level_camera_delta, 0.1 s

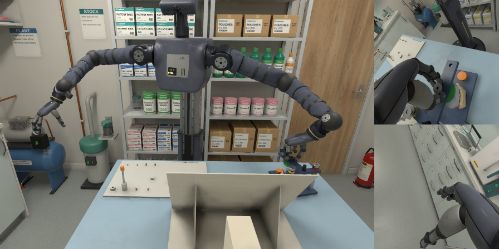R -676 430 1025, 0 100 0, -70 0 -71, 96, tips 15 -12 123, 21 106 124, 4 106 125, -13 107 122, -28 104 102. L 460 483 846, 0 100 0, 86 0 -52, 17, tips 16 -31 124, 24 -62 125, 6 -63 124, -10 -43 56, -22 -42 51. Base. Camera 615, 0 37 93, 100 -1 0

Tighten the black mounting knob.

R500500499t500500500 L500503501500525500485t499481494i498507497m500507498r500500500l500500500 B500500500
